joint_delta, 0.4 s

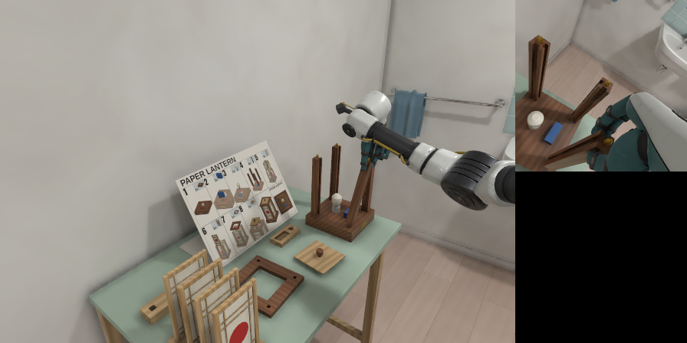R joints 39 54 56 13 -95 79, 382 -744 259, 14 9 -99, -35 -93 -14, 18, tips 15 29 124, 23 62 125, 6 62 126, -10 43 56, -22 41 51. Torso joints 420. Base. Camera 335 288 714, 34 -84 -43, -93 -35 -4

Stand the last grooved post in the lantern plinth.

R494483519466490506485t502528490i498485495m499487494r500499500l501499501 B500500500
